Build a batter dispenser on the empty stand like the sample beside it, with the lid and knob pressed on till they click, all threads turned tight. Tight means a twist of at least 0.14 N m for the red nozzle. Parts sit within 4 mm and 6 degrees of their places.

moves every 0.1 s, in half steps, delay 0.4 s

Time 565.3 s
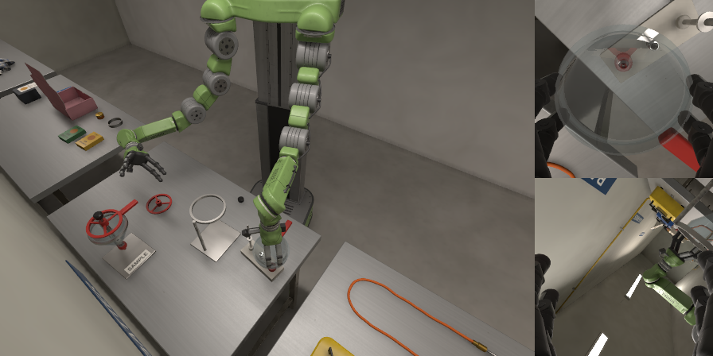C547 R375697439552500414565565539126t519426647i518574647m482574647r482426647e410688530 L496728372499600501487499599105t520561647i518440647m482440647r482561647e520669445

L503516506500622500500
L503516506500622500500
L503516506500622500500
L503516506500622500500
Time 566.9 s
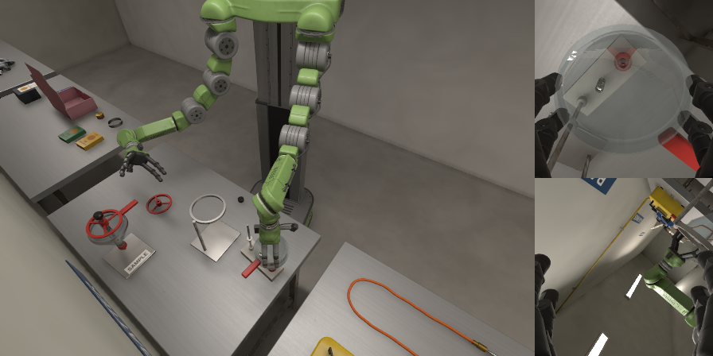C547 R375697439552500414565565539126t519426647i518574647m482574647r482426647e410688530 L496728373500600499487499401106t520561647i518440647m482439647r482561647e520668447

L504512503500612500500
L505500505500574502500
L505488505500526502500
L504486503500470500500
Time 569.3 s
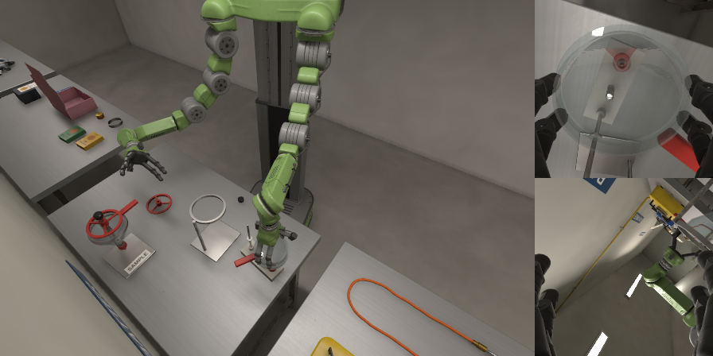C547 R375696440552500414565565539126t519426647i518574647m482574647r482426647e410688529 L496729372500600499459499409106t520560647i518439646m482438646r482560647e519666445

L507556507502596502500
L507556507502590502500
L505556509502560502500
hold
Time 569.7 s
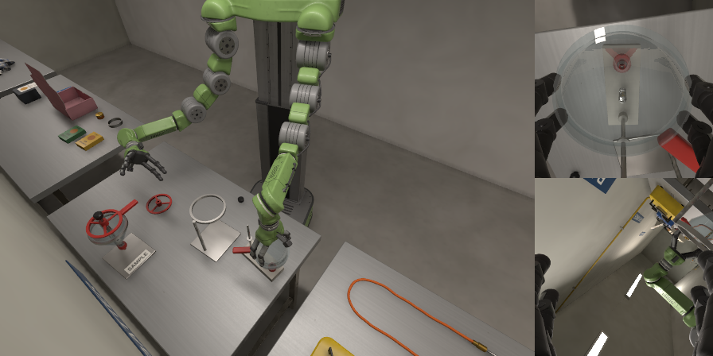C547 R375696440552500414565565539126t519426647i518574647m482574647r482426647e410688529 L496729372500600498421499438106t520560647i518439646m482438646r482560646e519665445

L505556511
L505556511504504502500
hold
hold
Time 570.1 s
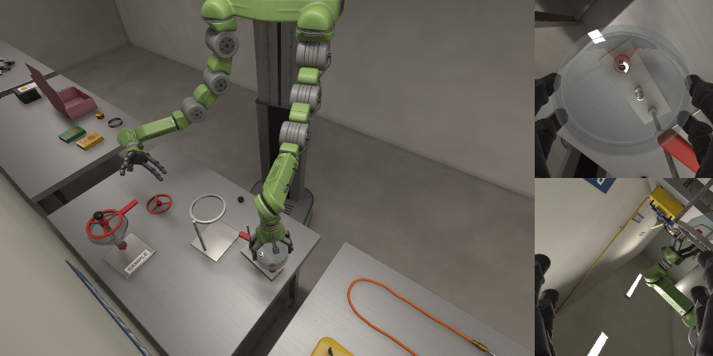C547 R375696440552500414565565539126t519426647i518574647m482574647r482426647e410688529 L496729372499600498401499483106t520560647i518439646m482438646r482560646e520664445

L505534511504500502500
L505512511
L505498507
L505486505502492502500
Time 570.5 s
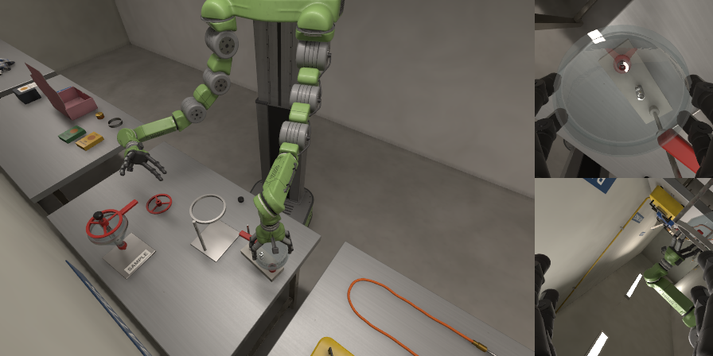C547 R375696440552500414565565539126t519426647i518574647m482574647r482426647e410688529 L496729372499600498401499484106t520560647i518439646m482439646r482560646e520665445

L503484508500452500500
L503484508498408500500
L501494508500386500500
L502498504500380500500
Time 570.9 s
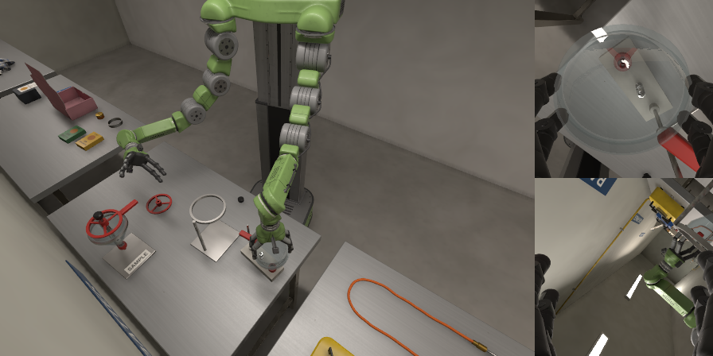C547 R375697438552501414565565540126t519426647i518574647m482574647r482426647e410688529 L496729372499600500401499483106t520561647i518439647m482439646r482560647e520666446

L500500500500380500500
L500500500500380500500
L500500500500380502500
L502500504500386502500
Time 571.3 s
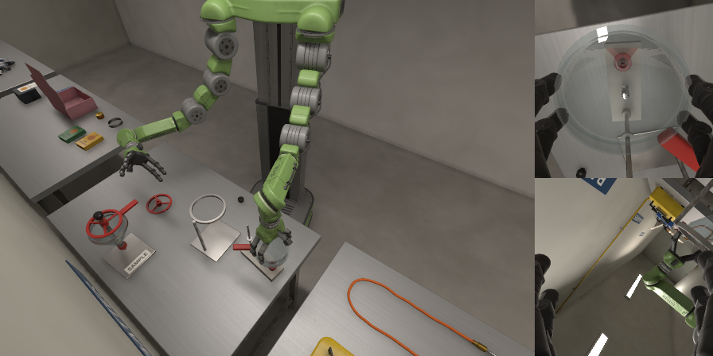C547 R375697439551500414565565539126t519426647i518574647m482574647r482426647e410688530 L496727373499600499431499427105t520561647i518439647m482439646r482560647e520668448

L502504504500428500500
L502510504500472500500
L500524504
L502534502
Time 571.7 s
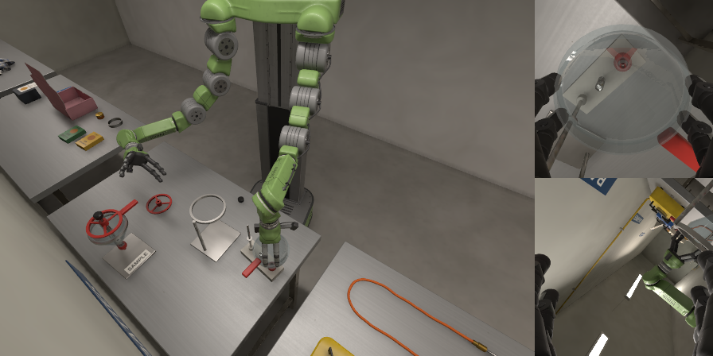C547 R375697438552500414565565540126t519426647i518574647m482574647r482426647e410688530 L496727373500600499510499401105t520561647i518439647m482439646r482560647e520669447

L502546504
L505560505
L505564505
hold
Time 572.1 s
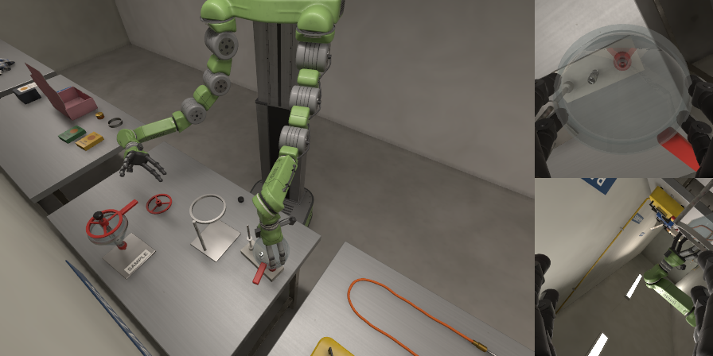C547 R375697439552500414565565539126t519426647i518574647m482574647r482426647e410688530 L496729373500600499532499405106t520560647i518439646m482439646r482560647e520669447

hold
hold
L507562507502548498500
L507562507500598498500
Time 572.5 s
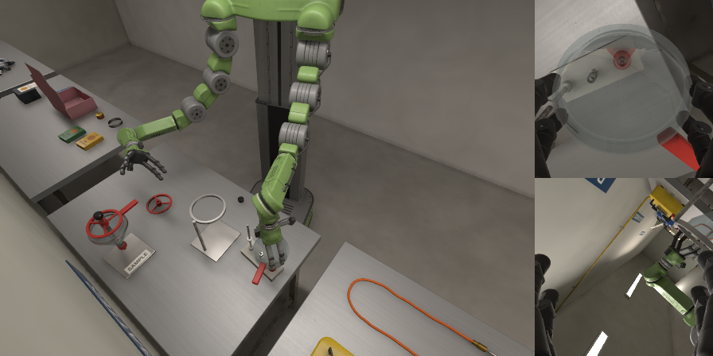C547 R375696440552500414565565539126t519426647i518574647m482574647r482426647e410687529 L495729373500600498532498405106t520560647i518439646m482439646r482560647e519666445

L507562509500622500500
L507562511502624500500
L507562509502626500500
L507562509502628500500
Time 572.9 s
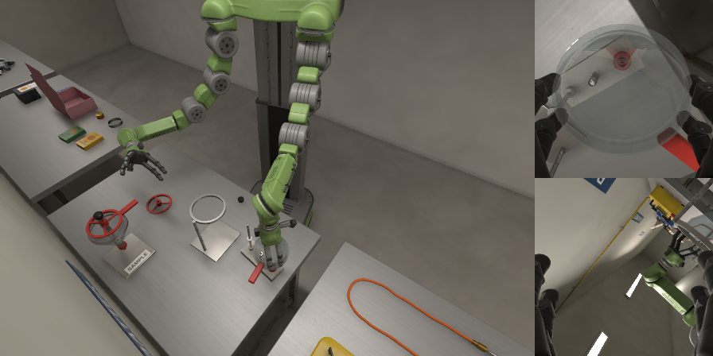C547 R375696440552500414565565539126t519426647i518574647m482574647r482426647e410688529 L495729372500600498512498401106t520560647i518439646m482439646r482560646e519666445

L505562509502626500500
L505562509502616500500
L505562511502578502500
L505562511502534502500
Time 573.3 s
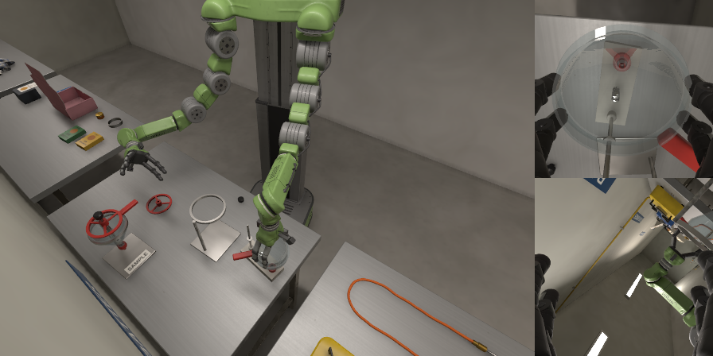C547 R375696440552500414565565539126t519426647i518574647m482574647r482426647e410688529 L496729372499600498432498427106t520560647i518439646m482438646r482560646e520666445

hold
hold
L505536511504502502500
L505512511504500502500
